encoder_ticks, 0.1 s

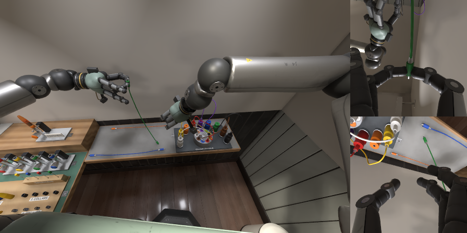R joints 107 23 -94 119 -68 -12 57, 508 45 1108, 40 33 -85, -64 77 0, 30, tips 0 -25 145, 23 41 147, 0 23 147, -23 41 147. L joints 98 81 -99 106 -8 54 -7, 538 224 1264, 18 -98 -11, 98 18 0, 4, tips 0 12 128, 23 -89 140, 0 -9 130, -23 -89 140. Torso joints 785. Base. Camera 134 10 1513, 69 6 -72, 8 -100 0
3266,2310,981,3404,1277,1917,2694,30,0,-25,145,23,41,147,0,23,147,-23,41,147,3165,2966,924,3255,1956,2665,1967,4,0,12,128,23,-89,140,0,-9,130,-23,-89,140,785,0,0,2048

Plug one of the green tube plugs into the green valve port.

3246,2206,962,3337,1288,1879,2725,30,0,-24,145,23,41,147,0,23,146,-23,41,147,3143,2985,942,3240,2031,2702,2022,0,0,-3,117,23,-89,140,0,17,110,-23,-89,140,785,0,0,2048
